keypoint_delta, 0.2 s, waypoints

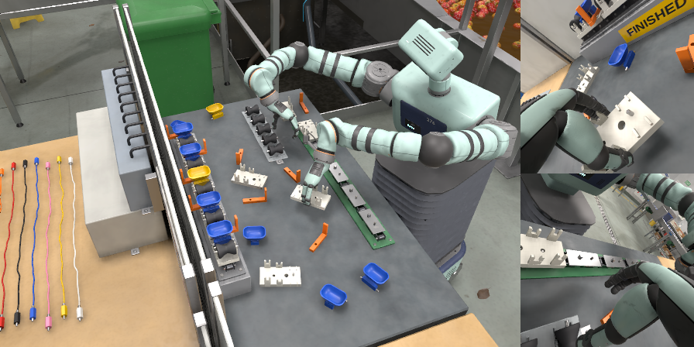R 65 949 1238, 0 100 0, 84 0 -55, 70, tips 13 -2 105, 18 81 105, 4 80 105. L 132 991 970, -1 100 0, 46 0 89, 50, tips 13 -9 105, 17 -71 105, 3 -71 105. Base. Camera 1904, -1 68 73, 100 2 0

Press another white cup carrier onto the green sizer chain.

R474507473517499514479499484t500500500m500499500 L545488480504499482500500520t503464490i500526495m500514497 B500500500
